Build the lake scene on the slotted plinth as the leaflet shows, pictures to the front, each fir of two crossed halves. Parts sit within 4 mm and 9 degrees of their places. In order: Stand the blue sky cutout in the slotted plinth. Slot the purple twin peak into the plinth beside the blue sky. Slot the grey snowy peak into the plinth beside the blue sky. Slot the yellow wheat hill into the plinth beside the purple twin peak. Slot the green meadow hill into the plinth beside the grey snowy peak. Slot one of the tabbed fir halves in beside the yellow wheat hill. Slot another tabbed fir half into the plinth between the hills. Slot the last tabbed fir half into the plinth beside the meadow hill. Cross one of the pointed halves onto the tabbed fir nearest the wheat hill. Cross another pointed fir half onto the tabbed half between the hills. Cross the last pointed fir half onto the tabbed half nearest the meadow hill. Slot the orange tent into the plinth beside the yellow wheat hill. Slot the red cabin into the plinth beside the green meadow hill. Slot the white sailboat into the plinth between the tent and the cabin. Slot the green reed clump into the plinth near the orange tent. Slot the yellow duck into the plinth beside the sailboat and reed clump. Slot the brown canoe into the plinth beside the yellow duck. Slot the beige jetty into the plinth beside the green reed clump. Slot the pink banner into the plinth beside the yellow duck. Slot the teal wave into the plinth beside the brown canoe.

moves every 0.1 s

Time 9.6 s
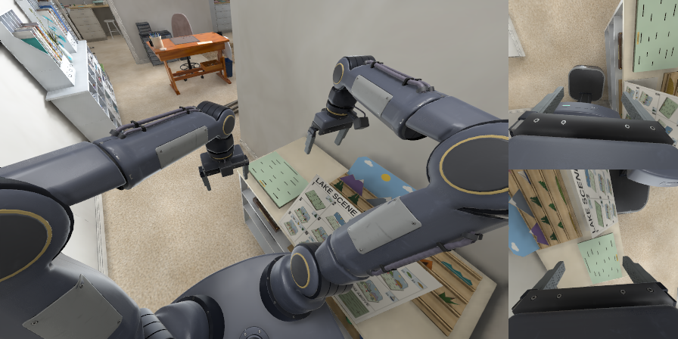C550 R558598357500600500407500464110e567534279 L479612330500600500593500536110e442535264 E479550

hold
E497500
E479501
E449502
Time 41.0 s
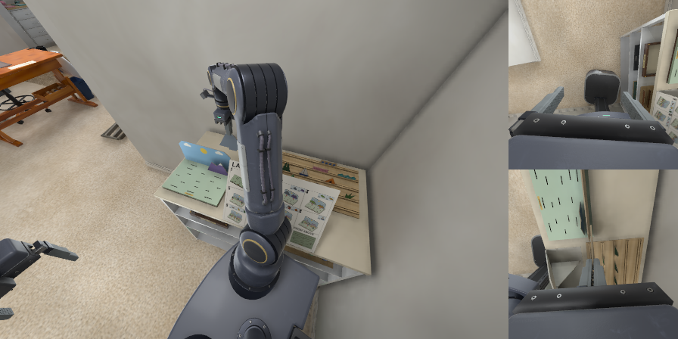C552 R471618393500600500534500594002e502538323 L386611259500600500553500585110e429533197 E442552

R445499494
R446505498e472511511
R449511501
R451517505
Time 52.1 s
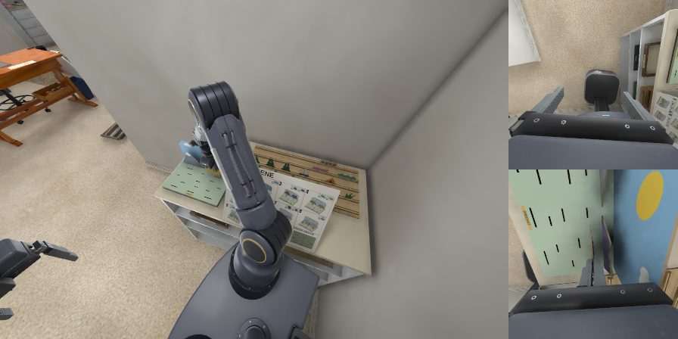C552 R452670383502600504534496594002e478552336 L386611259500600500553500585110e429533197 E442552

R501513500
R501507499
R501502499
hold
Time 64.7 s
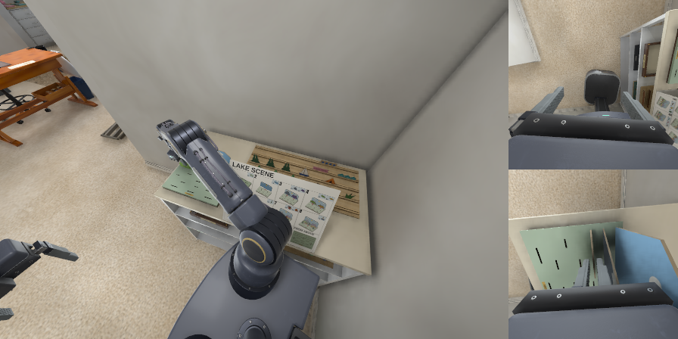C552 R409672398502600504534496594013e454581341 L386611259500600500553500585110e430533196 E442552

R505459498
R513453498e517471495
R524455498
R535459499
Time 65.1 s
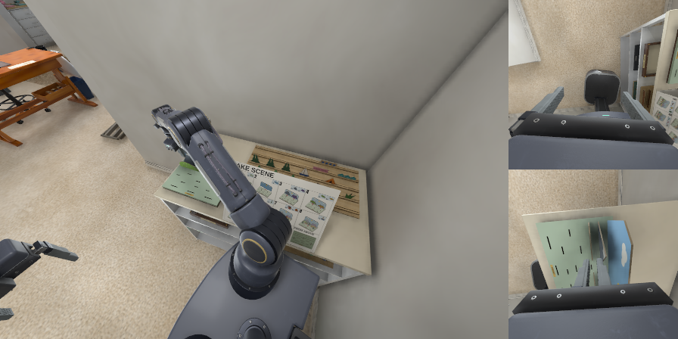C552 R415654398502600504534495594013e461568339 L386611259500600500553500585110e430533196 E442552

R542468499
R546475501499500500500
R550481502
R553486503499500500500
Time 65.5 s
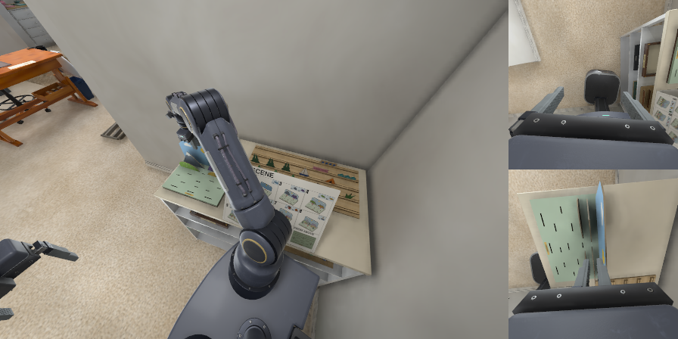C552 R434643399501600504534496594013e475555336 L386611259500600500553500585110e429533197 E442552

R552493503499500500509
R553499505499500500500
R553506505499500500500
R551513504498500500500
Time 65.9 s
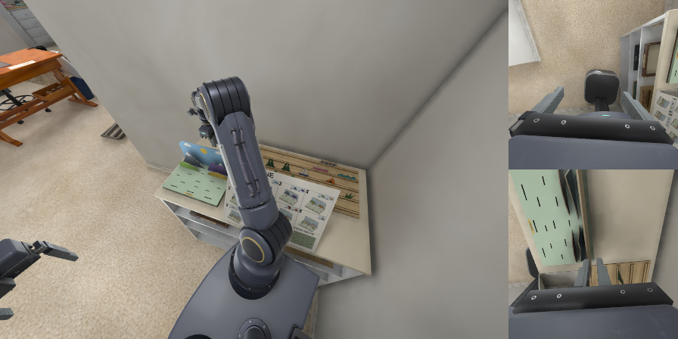C552 R456642401501600502534497594013e487549336 L386611259500600500553500585110e429533197 E442552

R550518503
R548521502499500501500
R547524501
R545525501
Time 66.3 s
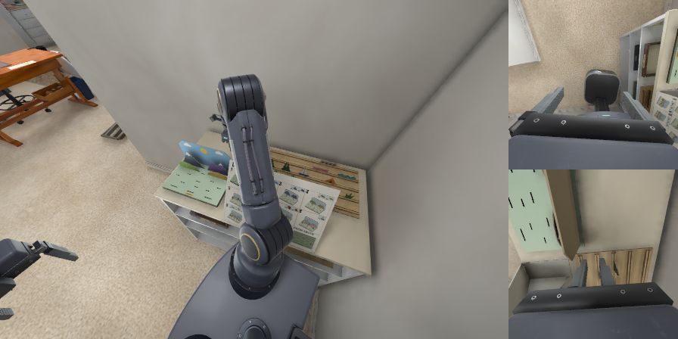C552 R477652402500600500534500594022e494549339 L386611259500600500553500585110e429533197 E442552

R542523500500500500500
R536519499
R530516499
R524513499
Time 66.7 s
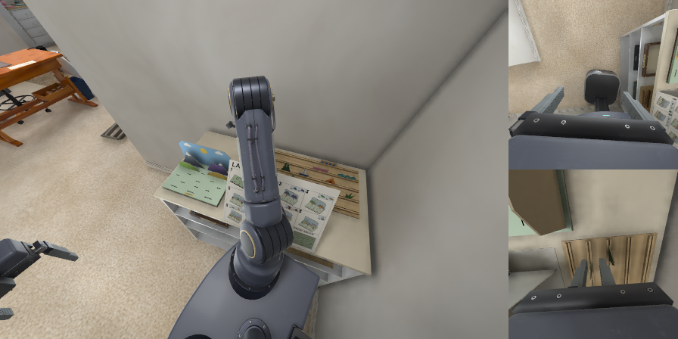C552 R493661403500600500534500594022e499552343 L386611259500600500553500585110e429533197 E442552

R518510498
R512506499
R507503499
hold
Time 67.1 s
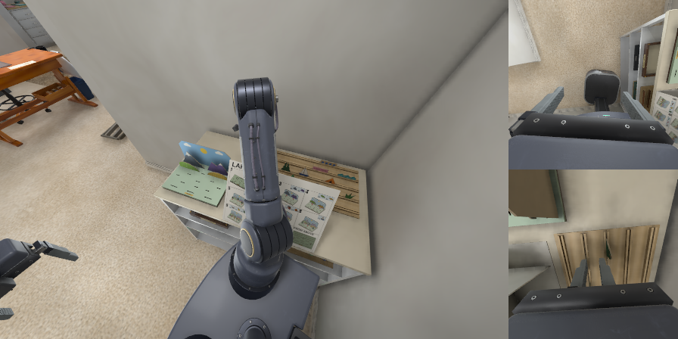C552 R499664403500600500534500594022e501553344 L386611259500600500553500585110e429533197 E442552

hold
hold
R503501505
R505504512
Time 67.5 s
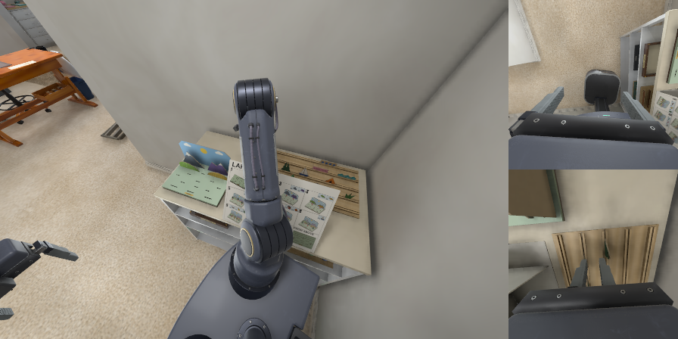C552 R500665405500600500534500594022e501554345 L386611259500600500553500585110e429533197 E442552

R507509518
R508513520
R506517514
R504519506
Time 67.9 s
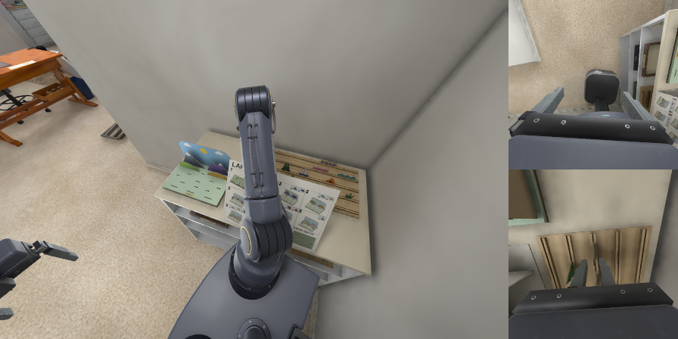C552 R502672412500600500534500594022e500561351 L386611259500600500553500585110e429533196 E442552

R501515501500500500500
R500510500
hold
R501501498
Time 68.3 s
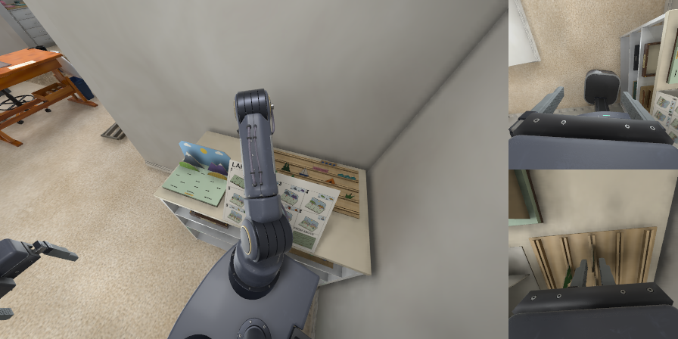C552 R502676412500600500534500594022e500564354 L386611259500600500553500585110e429533196 E442552

R501499498
R501499499500500500478
R500498499
hold
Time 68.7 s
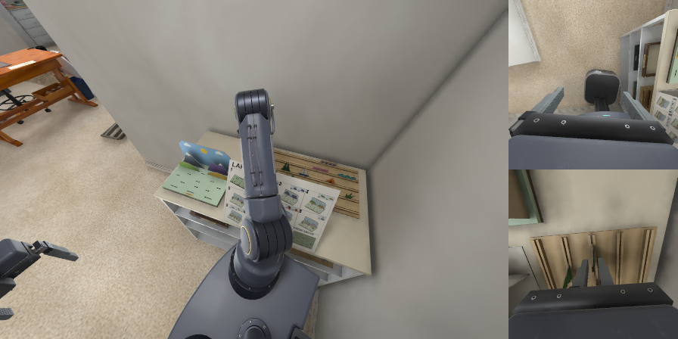C552 R502676412500600500534500594011e500564354 L386611259500600500553500585110e429533197 E442552

hold
hold
hold
R501496499
R501489499
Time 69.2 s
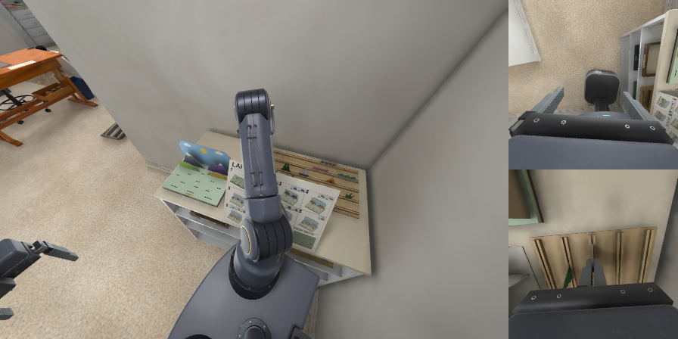C552 R502675412500600500534500594003e500564354 L386611259500600500553500585110e429533197 E442552

R500479497
R498469495e506482486
R494463488
R489459479
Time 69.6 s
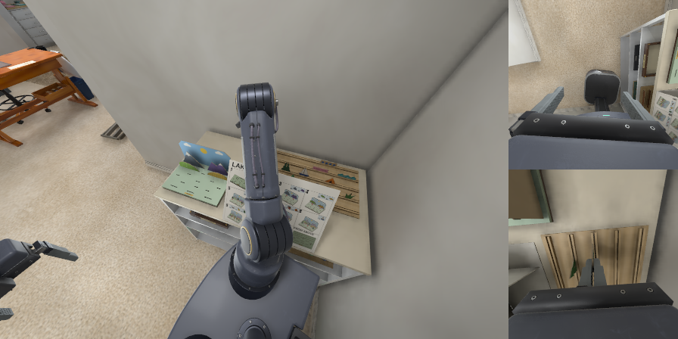C552 R501663410500600500534500594003e502556348 L386611259500600500553500585110e429533196 E442552

R484460471
R479464467
R474468465
R470471466
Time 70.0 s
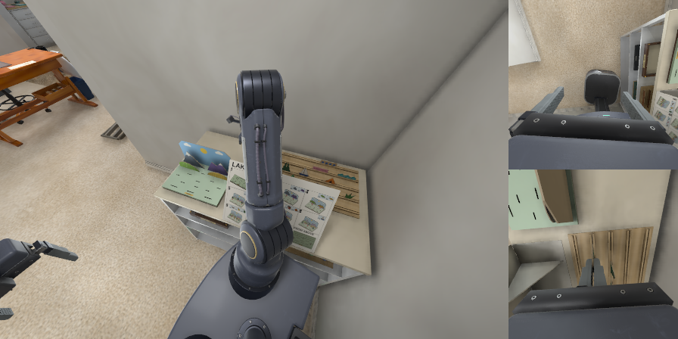C552 R492648397500600500534500594003e504544334 L386611259500600500553500585110e429533197 E442552

R467475469
R462479471
R459488472
R458500472
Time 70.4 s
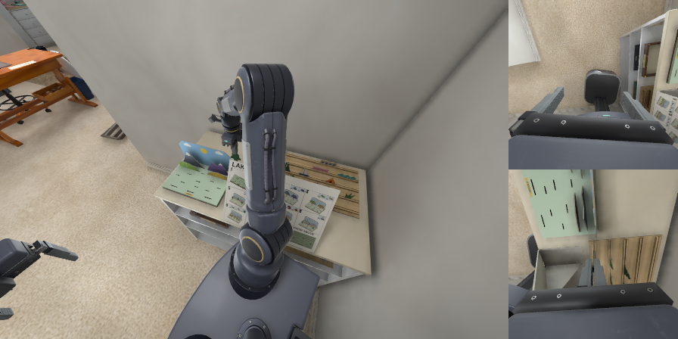C552 R476640385500600500534500594003e504539325 L386611259500600500553500585110e429533197 E442552

R460513472
R465524473
R471532474
R476537476
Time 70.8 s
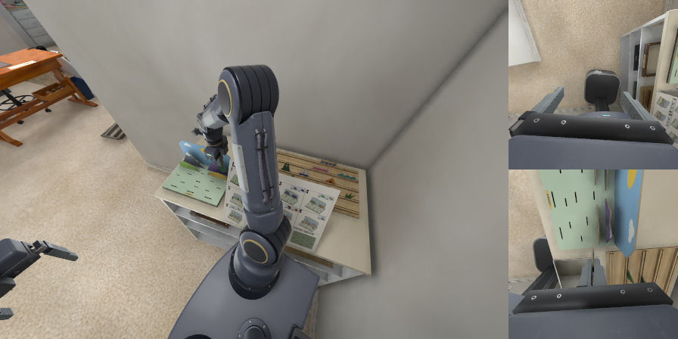C552 R461649373501600499534500594003e497540325 L386611259500600500553500585110e429533197 E442552

R483536481
R489534486
R494529490
R497525495e488511511
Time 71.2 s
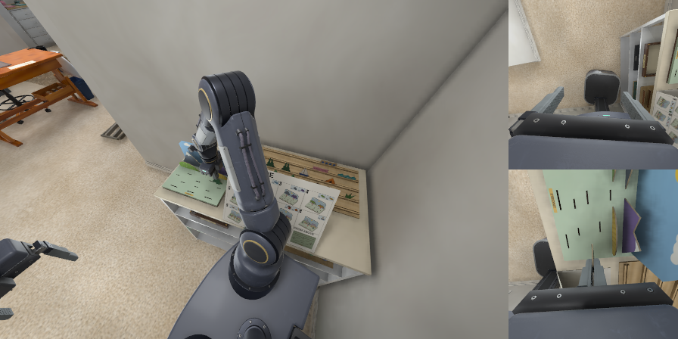C552 R455664367500600500534500594003e487544329 L386611259500600500553500585110e429533197 E442552

R499519498e492509510
R501512499
R501506499
R501502499
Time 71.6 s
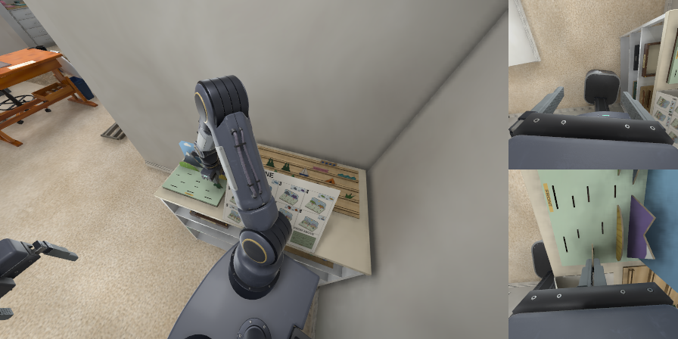C552 R455671366500600499534500594003e484547332 L386611259500600500553500585110e429533197 E442552

hold
hold
R500500500
R500502500
R500504500
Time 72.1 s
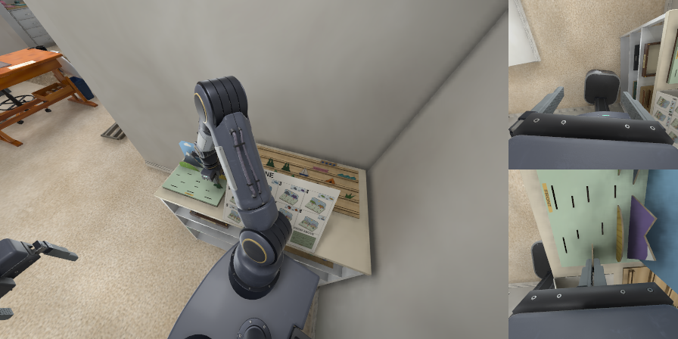C552 R455671367500600500534500594003e484548333 L386611259500600500553500585110e429533197 E442552

R500505499
R501503499
hold
hold
hold
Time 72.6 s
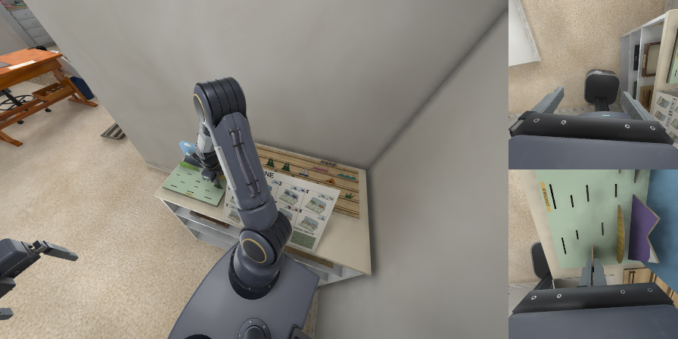C552 R455673367500600500534500594003e483549334 L386611259500600500553500585110e429533197 E442552

R500503499
R500506499501500500511
hold
hold
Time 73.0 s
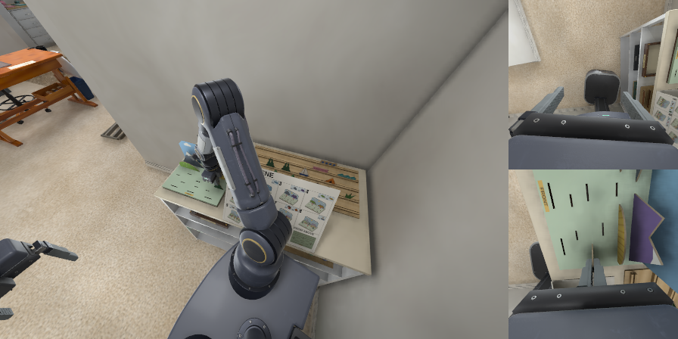C552 R455674367500600500534500594003e482550334 L386611259500600500553500585110e429533197 E442552

hold
hold
hold
R501498499
R501492499
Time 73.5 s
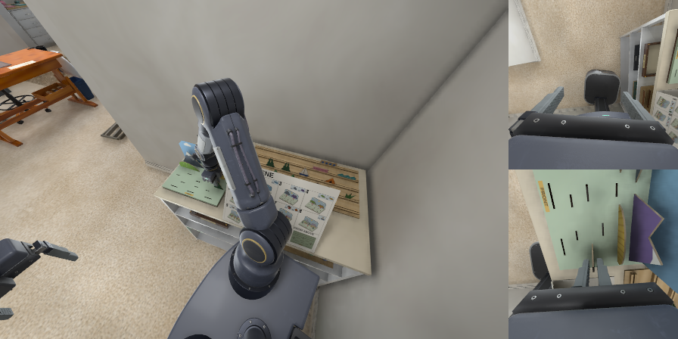C552 R455674367500600500534500594014e482549334 L386611259500600500553500585110e429533197 E442552

R501485499
R501474500
R503466503
R509462511
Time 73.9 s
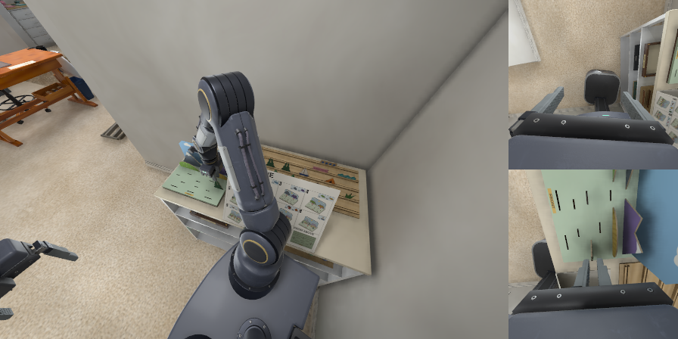C552 R456662368500600501534500594014e487544329 L386611259500600500553500585110e429533197 E442552

R516462520
R524466529
R530473533
R536481533
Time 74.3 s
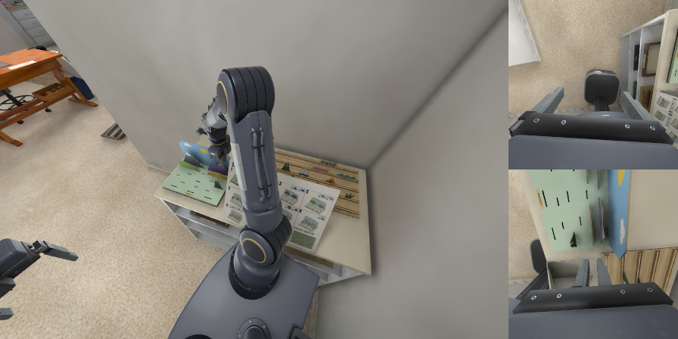C552 R466649381500600500534500594014e497541328 L386611259500600500553500585110e429533197 E442552

R540488532500500500509
R545497527
R548505521500500500500
R551512513
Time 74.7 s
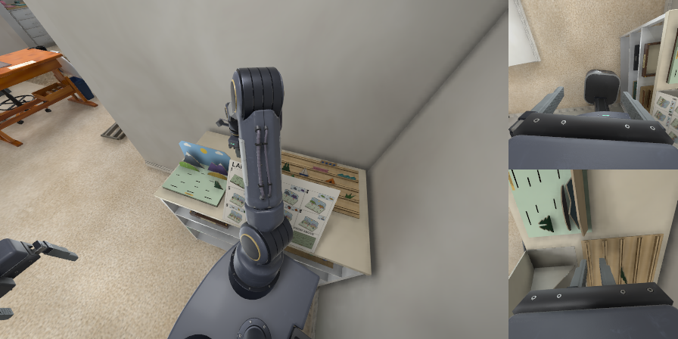C552 R486649392500600500534500594023e502542331 L386611259500600500553500585110e429533197 E442552

R549516507e514506511
R550519504
R548521502
R542519501
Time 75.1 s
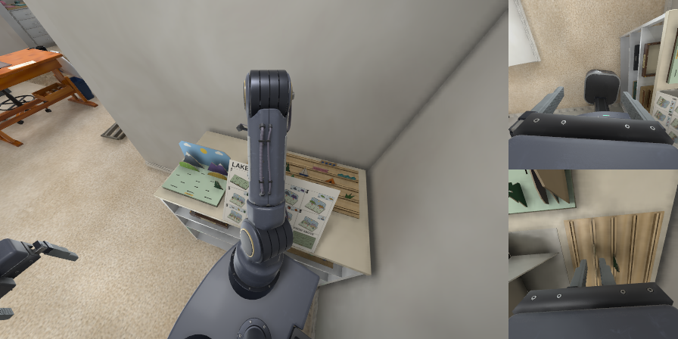C552 R506658394500600500534500594023e507545336 L386611259500600500553500585110e429533197 E442552

R536516501
R529513501
R523510501
R516506501
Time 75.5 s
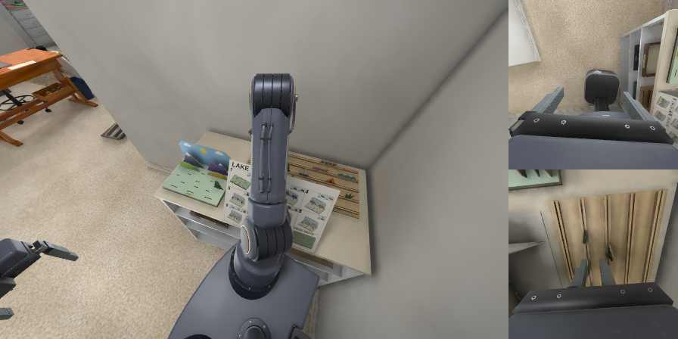C552 R518663395500600500534500594023e510549340 L386611259500600500553500585110e429533197 E442552

R509503500
R504501500
hold
hold
hold
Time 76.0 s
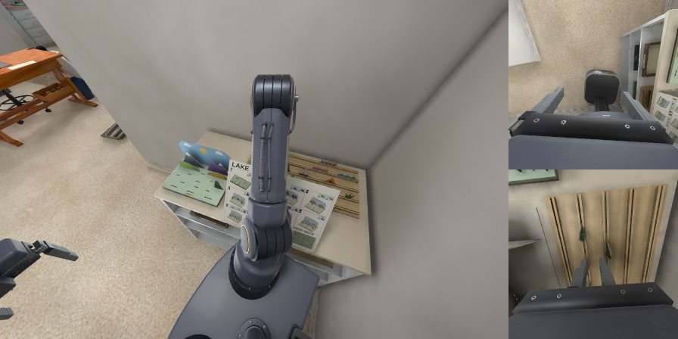C552 R520664395500600500534500594023e511550341 L386611259500600500553500585110e429533197 E442552

R503502504
R506505511
R508509518
R508513520
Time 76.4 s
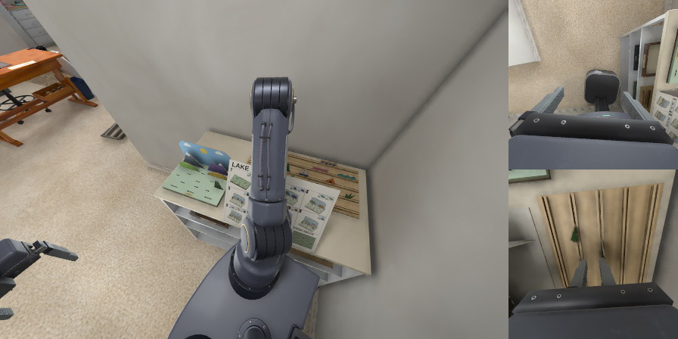C552 R522667400500600500534500594023e511553345 L386611259500600500553500585110e429533197 E442552

R507518514
R503519506
R501516501
R500509500
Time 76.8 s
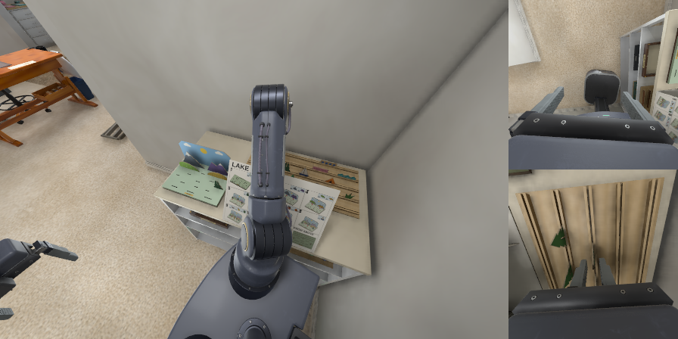C552 R523675404500600500534500594023e511560351 L386611259500600500553500585110e429533197 E442552

R500504499
hold
hold
R500498499500500500478
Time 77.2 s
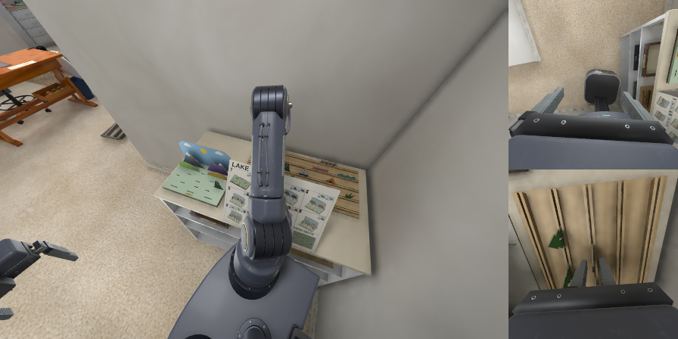C552 R523676404500600500534500594023e511560351 L386611259500600500553500585110e429533197 E442552

hold
R501499499
hold
hold
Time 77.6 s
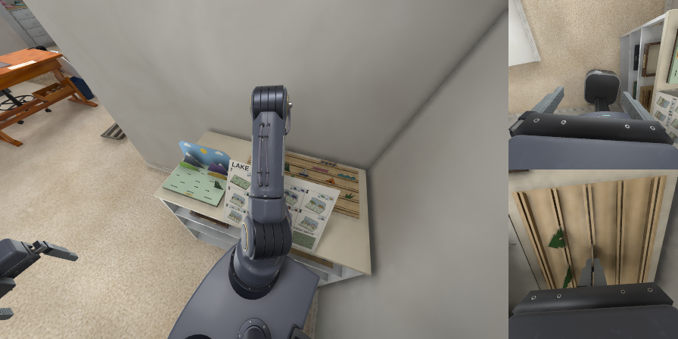C552 R523676404500600500534500594003e511561352 L386611259500600500553500585110e429533197 E442552

hold
R500498499
R500492499
R499485498
R496477496
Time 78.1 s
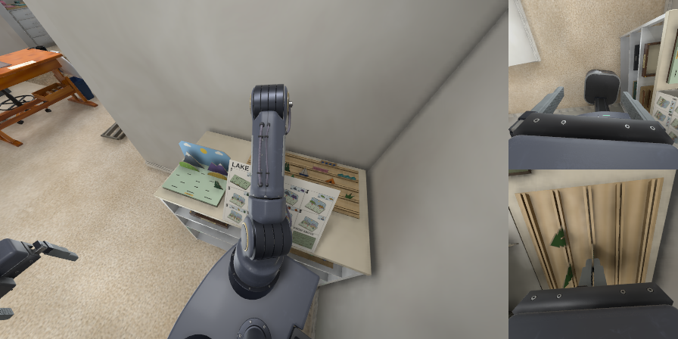C552 R523673404500600500534500594003e511559350 L386611259500600500553500585110e429533197 E442552

R491472493
R482468488
R473465484
R465465481
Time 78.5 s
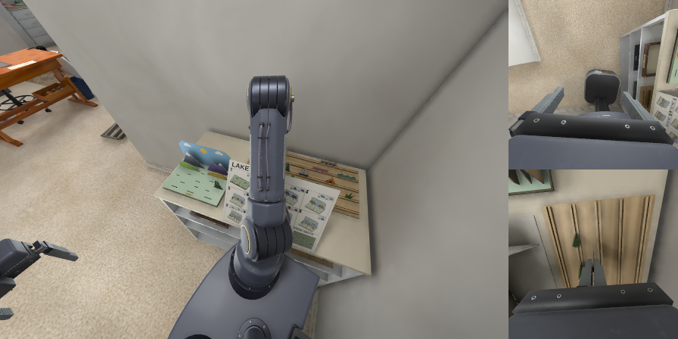C552 R515660400500600500534500594003e509549341 L386611259500600500553500585110e429533197 E442552

R463469479
R461472479
R459474479
R456477479500500500500
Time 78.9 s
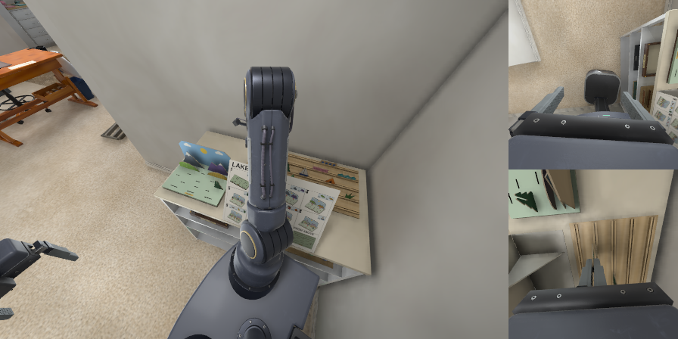C552 R499647392500600500534500594003e508541330 L386611259500600500553500585110e429533197 E442552

R454480479e501491485
R453486482
R450491485
R448499489501500500500
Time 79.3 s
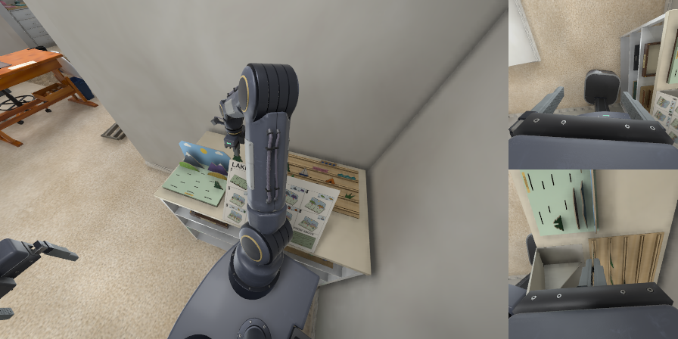C552 R478641384500600500534500594003e506539325 L386612259500600500553500585110e429533197 E442552

R448506493
R449512498
R451516503
R452520507
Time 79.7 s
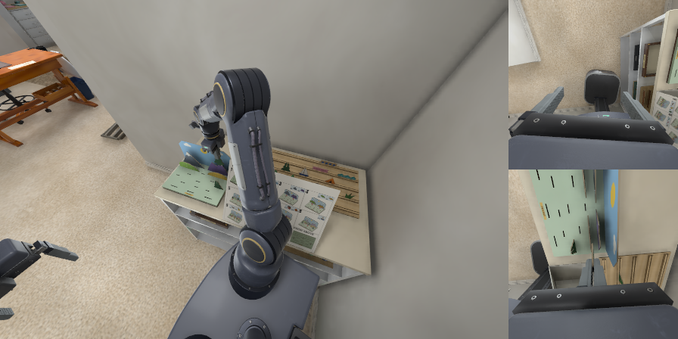C552 R456646384501600501534499594003e493543330 L386612259500600500553500585110e429533197 E442552

R455522509501500500500
R457524510
R459526509
R469527507
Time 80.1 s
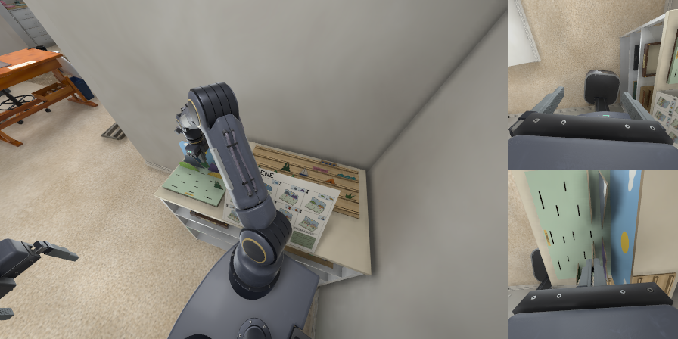C552 R437657388501600501534498594003e477554336 L386612259500600500553500585110e429533197 E442552

R478527505
R489524503
R496521502e494514509
R500516500
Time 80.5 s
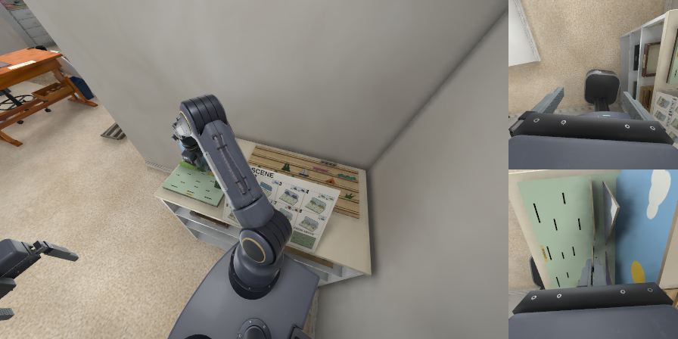C552 R430668389501600501534498594003e470562340 L386612259500600500553500585110e429533197 E442552

R500510500
R501504499
hold
hold
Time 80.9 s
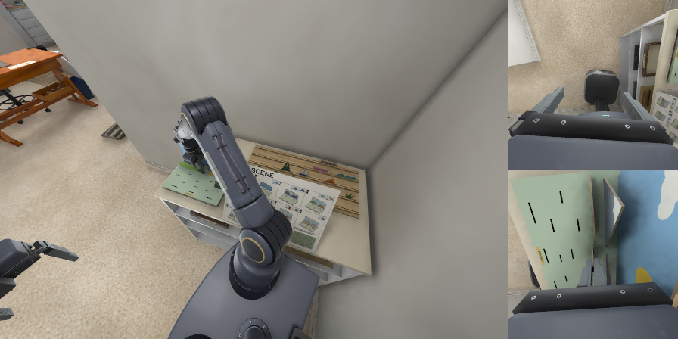C552 R430671390501600502534498594003e470563341 L386611259500600500553500585110e429533197 E442552

hold
R500500499
R500502499
R501504499
R501504499
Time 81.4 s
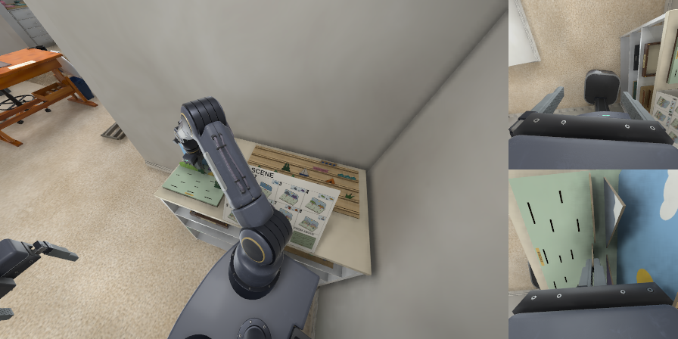C552 R430672390501600502534498594003e469564342 L386612259500600500553500585110e429533197 E442552

R501503499
hold
hold
hold
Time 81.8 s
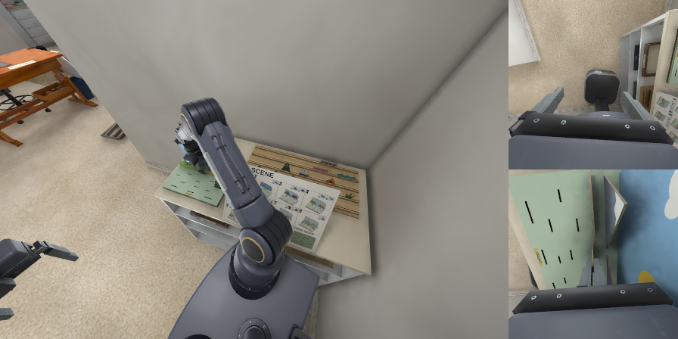C552 R431673390501600502534498594003e469564342 L386612259500600500553500585110e429533197 E442552

R500502499
R500505499500500500511
hold
hold
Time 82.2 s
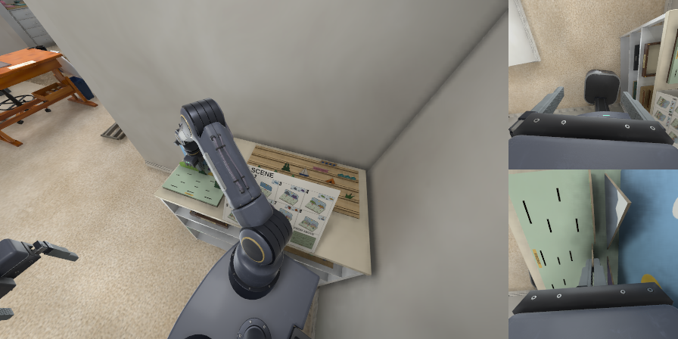C552 R430675389501600501534498594003e468565342 L386611259500600500553500585110e429533197 E442552

hold
hold
hold
hold
